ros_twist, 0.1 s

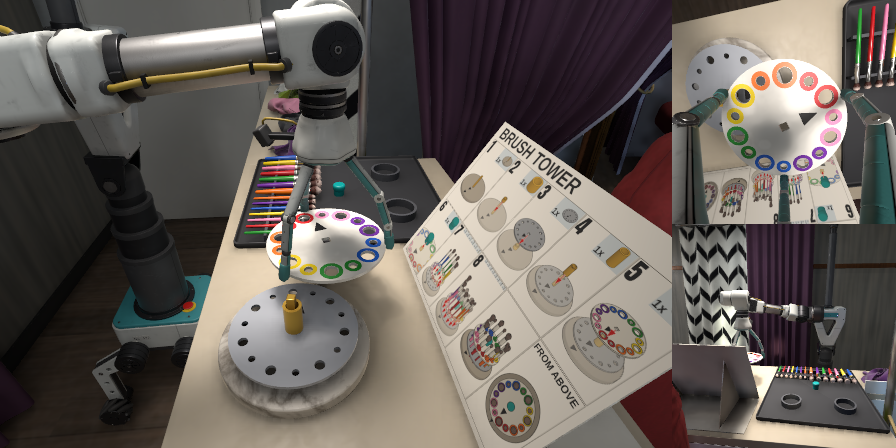R 525 -508 123, 0 0 -100, 67 74 0, 175, tips 0 -97 198, 84 49 198, -85 49 198. Base. Camera 489 -973 466, 9 83 -56, 99 -11 0

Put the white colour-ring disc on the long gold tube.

twist: {linear: {x: -0.106, y: -0.177, z: -0.013}, angular: {x: 0.00, y: 0.03, z: -0.80}}
gripper: {position: 0.167}
thumb: {thumb_x: 0.000, thumb_y: 0.000, thumb_z: 0.000}
index: {index_x: 0.000, index_y: 0.000, index_z: 0.000}
middle: {middle_x: 0.000, middle_y: 0.000, middle_z: 0.000}
cmd_vel: {linear: {x: 0.000, y: 0.000}, angular: {z: 0.00}}
